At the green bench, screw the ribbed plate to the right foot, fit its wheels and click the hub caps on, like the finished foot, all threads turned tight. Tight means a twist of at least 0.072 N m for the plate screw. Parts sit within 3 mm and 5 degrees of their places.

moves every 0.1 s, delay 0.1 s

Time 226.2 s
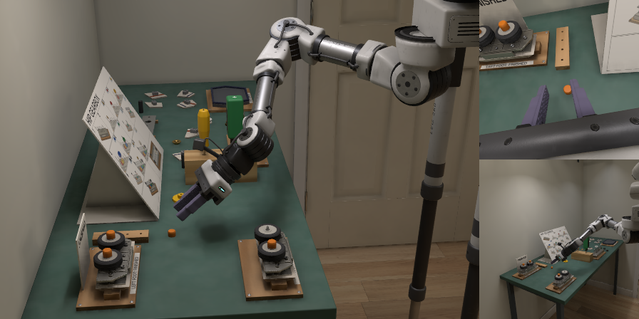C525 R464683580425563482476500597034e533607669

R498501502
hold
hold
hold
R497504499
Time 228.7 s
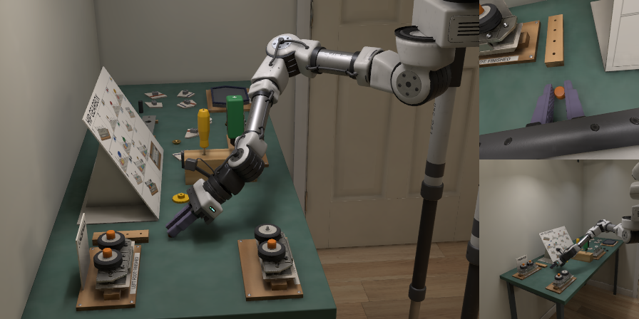C525 R459695581424563482477500597017e531617667

R500472498
R499465495
R498455488500501500500
R499450481
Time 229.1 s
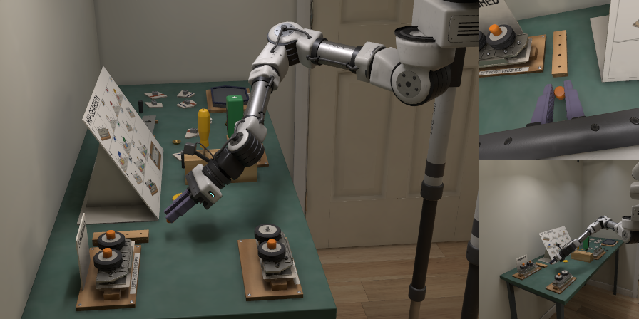C525 R458683580424563482477500597017e531610667

R499450473
R498453467
R499458460e488472468
R500463455
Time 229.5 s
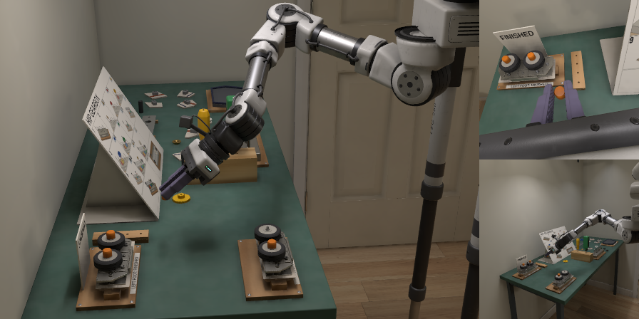C525 R458663568424563483478500598017e529596660

R503469451500501500500
R505474449500502500500
R510480447500504500500e480507455
R516485448500505500500e481512453
